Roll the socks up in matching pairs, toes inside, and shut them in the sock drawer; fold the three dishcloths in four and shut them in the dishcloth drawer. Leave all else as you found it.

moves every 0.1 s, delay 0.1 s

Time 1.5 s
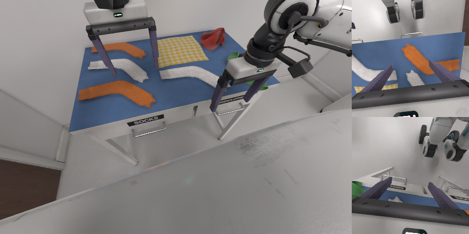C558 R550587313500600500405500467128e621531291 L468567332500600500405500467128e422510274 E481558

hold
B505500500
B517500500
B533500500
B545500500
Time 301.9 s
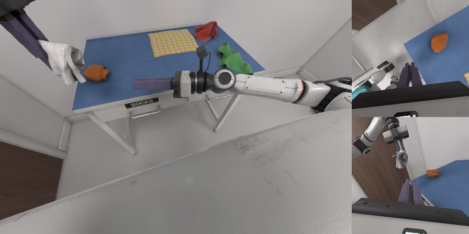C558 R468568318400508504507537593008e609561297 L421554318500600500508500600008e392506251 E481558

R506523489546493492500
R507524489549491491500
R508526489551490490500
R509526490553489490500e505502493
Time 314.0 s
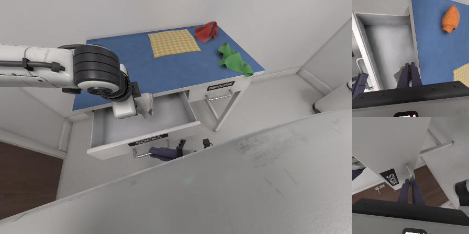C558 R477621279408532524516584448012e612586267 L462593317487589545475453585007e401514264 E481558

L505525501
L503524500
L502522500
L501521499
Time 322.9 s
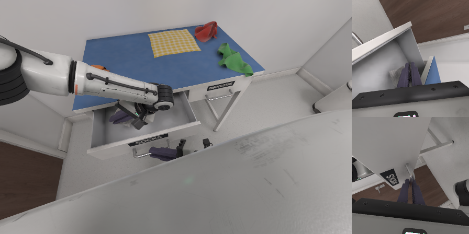C558 R477621279408532523516584448012e612586267 L436607306417556502444418509007e435526280 E481558

L490503496503488505500
L491503497503490505500
L492503497503491504500
L493502497502492503500
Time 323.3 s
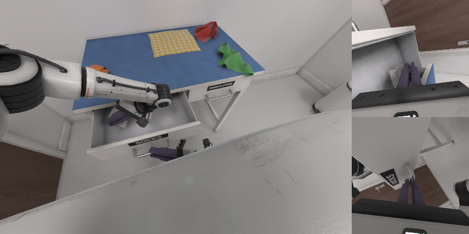C558 R477621279408532523516584448012e612586267 L432608305414550489450414496007e436531281 E481558

L495501498501494502500
L497500499501497501500
hold
L500500500
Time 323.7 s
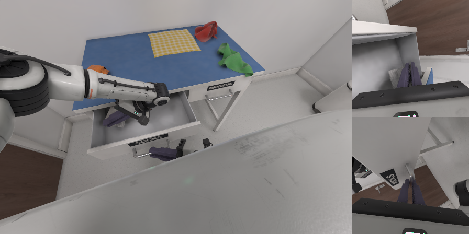C558 R477621279408532523516584448012e612586267 L430609304414548483452412491007e437533281 E481558

hold
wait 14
L500503501
L501505502
L502507502
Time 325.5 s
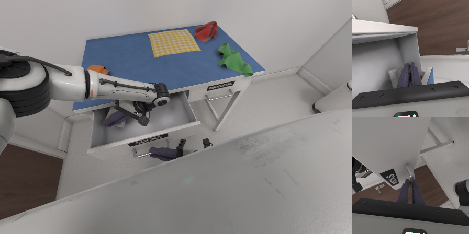C558 R477621279408532523516584448012e612586267 L430610304414549484452413491007e437533281 E481558

L501508502
L501508502
L503507501
L505506501
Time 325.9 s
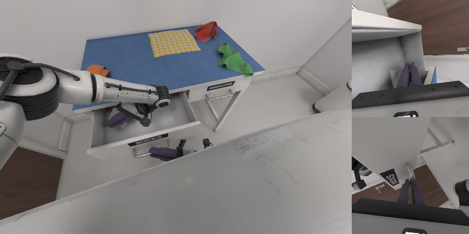C558 R477621279408532523516584448012e612586267 L430613305414548483453412491007e438536281 E481558

L507505501500499499500
L509504501
L511504501501498499500
L512504501
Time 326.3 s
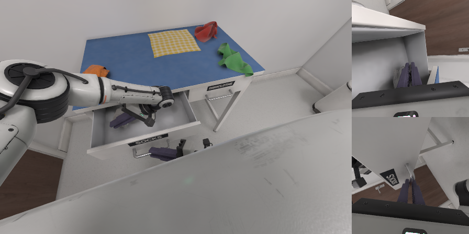C558 R477621279408532523516584448012e612586267 L434615305415549482452413490007e441539281 E481558

L512504500500498499500
L511504500500498499500
L511504500501499498500
L511504500501499498500
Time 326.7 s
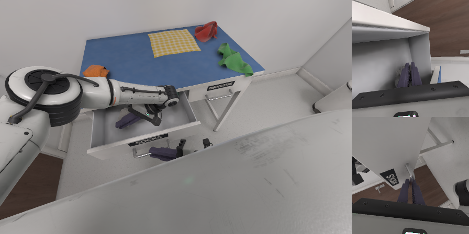C558 R477621279408532523516584448012e612586267 L439617305416551480451414488007e445542281 E481558

L511505500501498498500
L511505500501498497500
L510504500
L509504501501499498500
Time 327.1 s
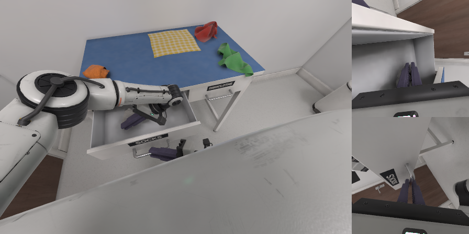C558 R477621279408532523516584448012e612586267 L444619305418554479448416486007e448543281 E481558

L509504501501500497500e501507500
L509504501501500497500
L508503500501500498500
L507502501501500498500
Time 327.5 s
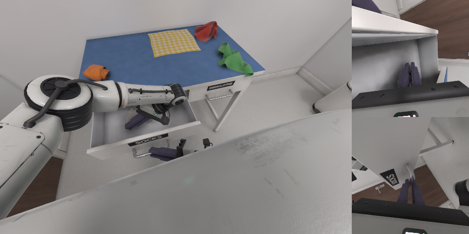C558 R477621279408532523516584448012e612586267 L448620306421557479445418485007e449545280 E481558

L505502501500500498500
hold
Le497503499
hold
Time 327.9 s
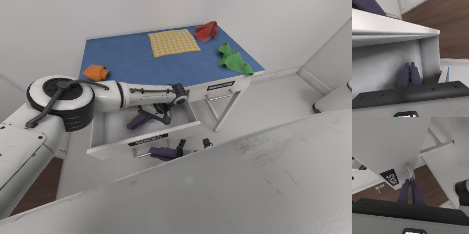C558 R477621279408532523516584448012e612586267 L450621306422559479443419485007e450546280 E481558

hold
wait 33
L500499500500500500514
L499498499500500500522
L497496499
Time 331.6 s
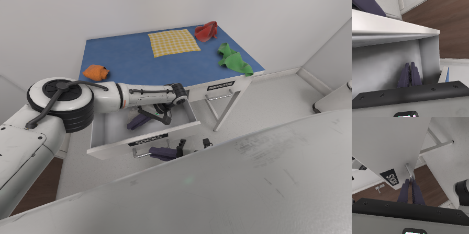C558 R477621279408532523516584448012e612586267 L450621306422559479443419485007e449547280 E481558

L497496500500500500529
L497495500
L497497499500500500508
L497496499
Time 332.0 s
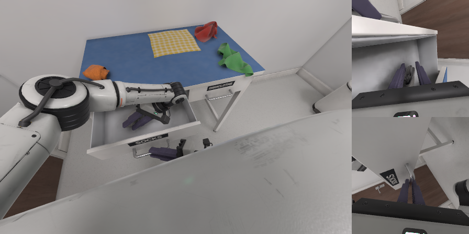C558 R476621279408532523516584448012e612586267 L449619306422559479443419485036e447545280 E481558

L498497499
L498497499
L498498499
hold
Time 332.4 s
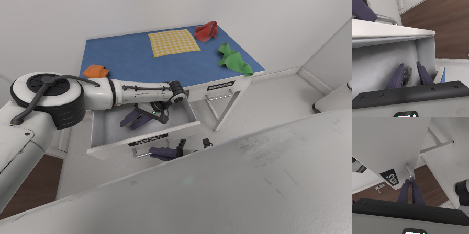C558 R477621279408532523516584448012e612586267 L447617305422559479443419485044e446544280 E481558

L500500498
L501500497
L502500496
L502500495
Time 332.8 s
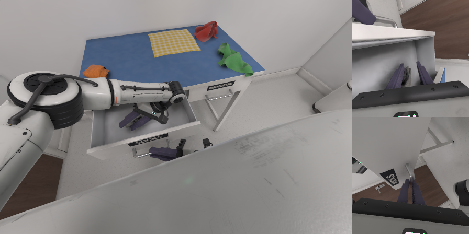C558 R477621279408532523516584448012e612586267 L447617305422559479443419485044e445544281 E481558

L502500494
L503500494
L503500494e500496500
L502500494e499495500
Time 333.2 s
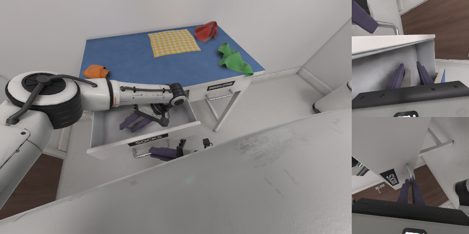C558 R477621279408532523516584448012e612586267 L448617302422559479443419485044e444544280 E481558

L502499495e499498500
L502500496e500500500
L502500497e501499500
L501500498
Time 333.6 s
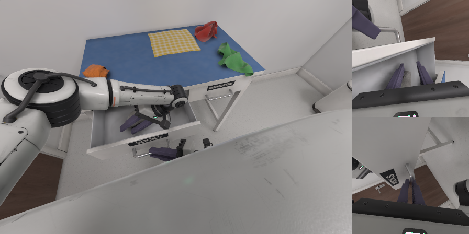C558 R477621279408532523516584448012e612586267 L449617300422559479443419485044e444542281 E481558

hold
hold
L500495499
L500490498e498491501
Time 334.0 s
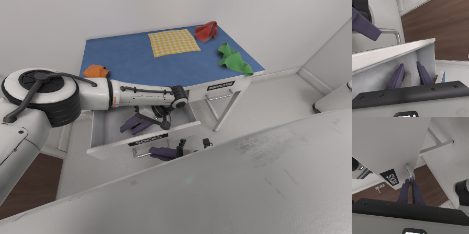C558 R477621279408532523516584448012e612586267 L450617299422558479443419485044e445542281 E481558

L500487499e499485501
L500484499500500500506e499483501
L500479499501500499500e495479501
L498475500502500497511e492473500
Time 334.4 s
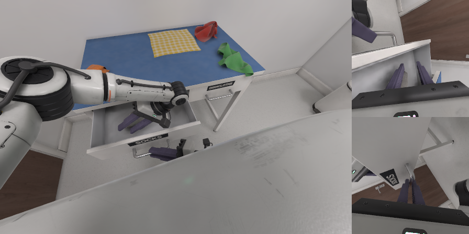C558 R477621279408532523516584448012e612585267 L450612299422559479443419485044e444536281 E481558

L495472501503501496500e489460497
L493469501504502495505e489453494
L492468501504502494500e487449489
L491469503505502493510e484454486
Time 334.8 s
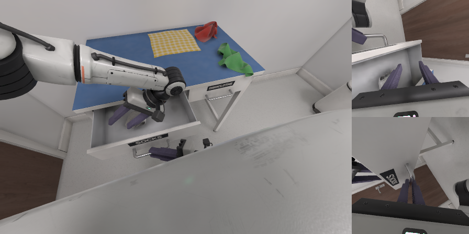C558 R476621279408532523516584448012e612586267 L448599299425564485438423482060e439520280 E481558

L489470506505502493500e482458483
L486471510505502493510e479464482
L482471515506502492500e472472480
L479471520507503491510e468479479
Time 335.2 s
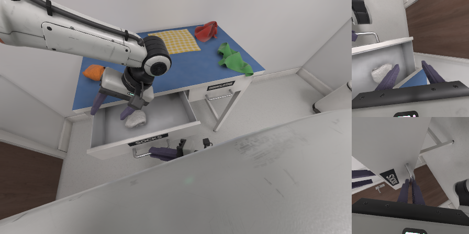C558 R476621279408532523516584448012e612586267 L443585301432573493429433479080e431501272 E481558

L478473524507503491500e467484479
L478477527508503491510
L479483528508504491500
L482489528508504491506
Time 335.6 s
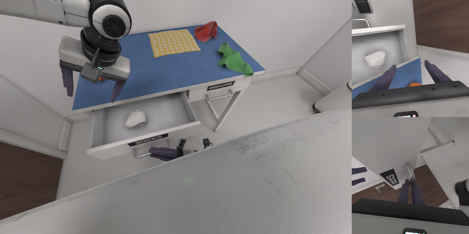C558 R477621279408532523516584448012e612586267 L433573312444582505419446475100e416493263 E481558

L485495529508503490500
L486501530509504489505
L486503532510505489500e477509488
L486503533510505489505e478510488
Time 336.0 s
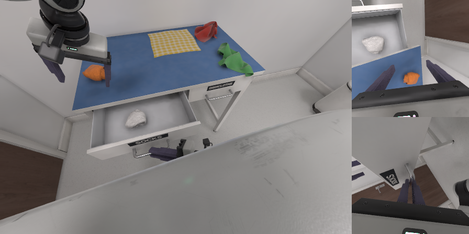C558 R477621279408532523516584448012e612586267 L427570323456588517412461475111e405496257 E481558

L487504533510504488500e478514490
L487505533510504488505e479517491
L488505531510504489500e482517492
L489504527509504490505e485516493
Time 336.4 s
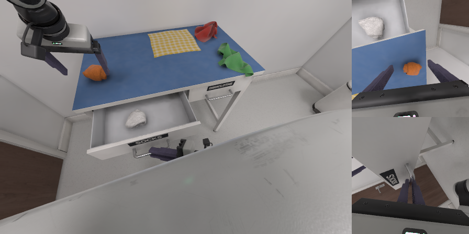C558 R477621279408532523516584448012e613586267 L420572339477591535404484477121e396502253 E481558

L492503521507503492500e489513495
L494502516505502494500e492510497
L497501509503501497500
L499501503
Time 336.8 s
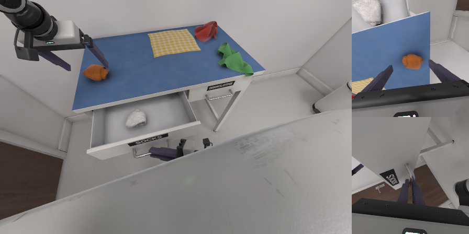C558 R477621279408532523516584448012e612586267 L416574349490589545402499481126e391508251 E481558

L500500501501500500500
L500500500
hold
L500501500500501500497
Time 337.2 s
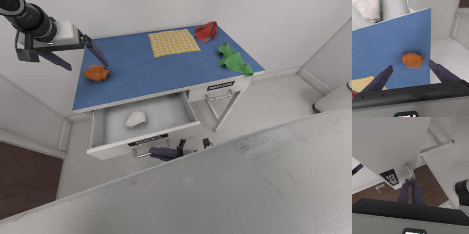C558 R477621279408532523516584448012e612586267 L415574350491588546402500481126e390508251 E481558

L498503503500504500500
L495506506500507500500
L493509508500510500500
L492511509500511500496
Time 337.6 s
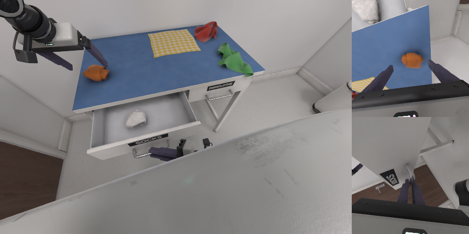C558 R477621279408532523516584448012e612586267 L414575351494588547401500487123e389510251 E481558

L493511509500509500500
L494511509500507500496
L497511509
L498512508
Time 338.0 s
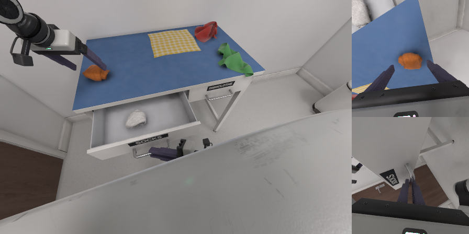C558 R477621279408532523516584448012e612586267 L411580355501588547400500501115e389515252 E481558

L499514508
L500515508
L500515508
L501514507500500500496e506504507
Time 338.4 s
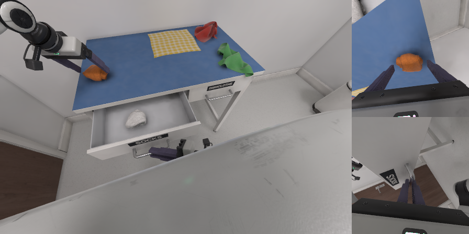C558 R477621279408532523516584448012e612586267 L411586359501588547400500502115e390519255 E481558

L501513506
L501510505501500500495
L501508504
L501505503
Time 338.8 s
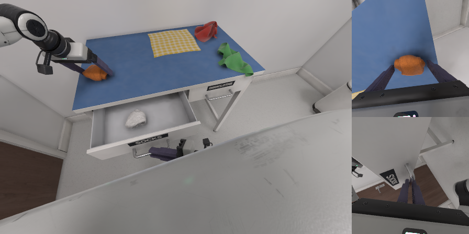C558 R476621279408532523516584448012e612585267 L411591362501588547400500502115e392521258 E481558

hold
hold
L499500500500500500496
hold
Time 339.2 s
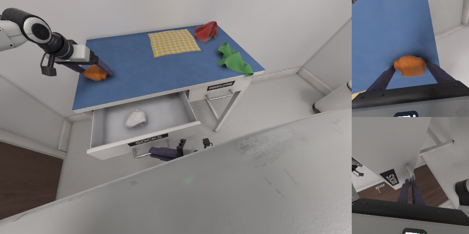C558 R477621279408532523516584448012e612585267 L411593363501588547400500502110e393522259 E481558

L499500500500500500496
hold
L500500500500500500496
L500500500
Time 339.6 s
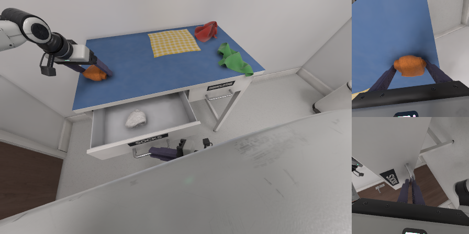C558 R477621279408532523516584448012e612585267 L411593363501588547400500502102e393522259 E481558

L499500500500500500495
hold
L500500500
L500500500500500500496
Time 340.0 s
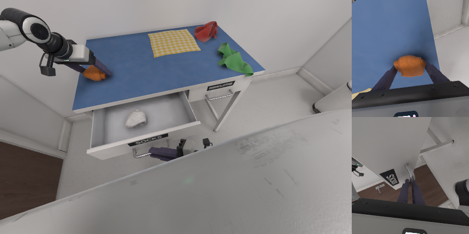C558 R477621279408532523516584448012e612585267 L411593363501588547400500502093e393522259 E481558

hold
L500500500500500500495
hold
L499500500500500500496
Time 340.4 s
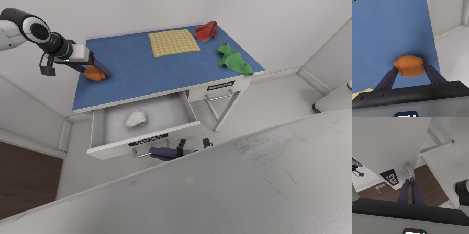C558 R477621279408532523516584448012e612585267 L411593363501588547400500502083e393522259 E481558

hold
L499500500500500500496
L499500500
L499500500500500500496
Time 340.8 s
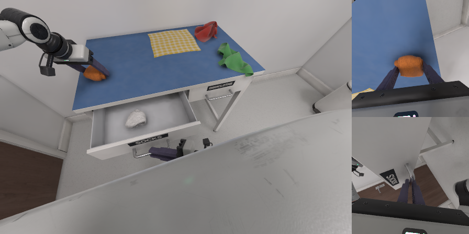C558 R477621279408532523516584448012e612585267 L411593363501588547400500502076e393522259 E481558

L499500500
L499500500500500500496
L499500500
L499500500500500500496
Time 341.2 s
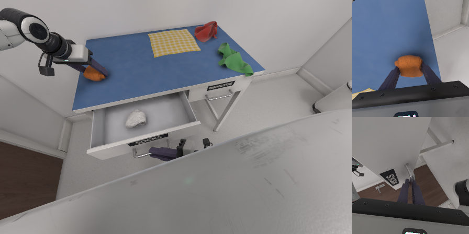C558 R477621279408532523516584448012e612585267 L410593363501588547400500502068e393522258 E481558

hold
L500500500500500500497
hold
hold
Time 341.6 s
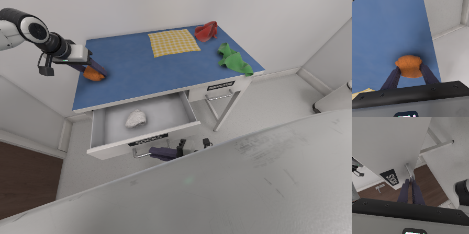C558 R477621279408532523516584448012e612585267 L410593363501588547400500502061e393522258 E481558

hold
L500500500500500500496
hold
L500500500500500500496
hold
